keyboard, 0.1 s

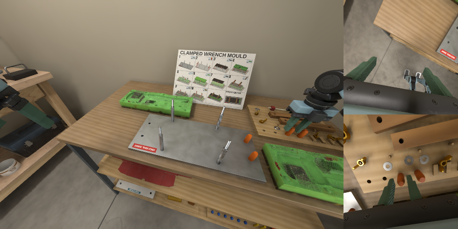R 508 355 330, 1 100 -1, 97 -2 -24, 28. L -363 193 199, -1 98 21, 100 1 1, 110. Base. Head 0 40. Camera 410, 0 64 77, 100 0 0

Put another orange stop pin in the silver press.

R> f1
